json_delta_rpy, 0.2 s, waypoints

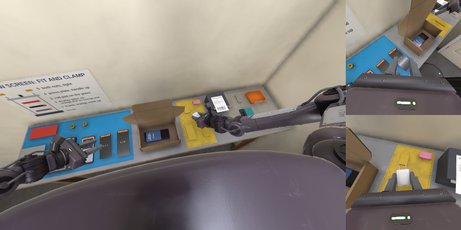R 464 -228 82, 66 26 -71, 37 -93 0, 35. L 351 285 209, 47 -55 -69, -76 -65 0, 30. Base. Head -11 61. Camera 117 -13 795, 47 -10 -88, -20 -98 0

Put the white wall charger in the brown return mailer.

{"right": {"position": {"x": -23.3, "y": 27.6, "z": 17.4}, "rotation": {"roll": 0.0, "pitch": 0.1, "yaw": 9.0}, "grip": 0.28}, "left": {"position": {"x": 0.8, "y": 0.1, "z": -0.4}}, "base": {"forward": -0.1, "left": 0.1, "turn_left": 0.0}, "head": {"pan": 0.0, "tilt": -0.1}}
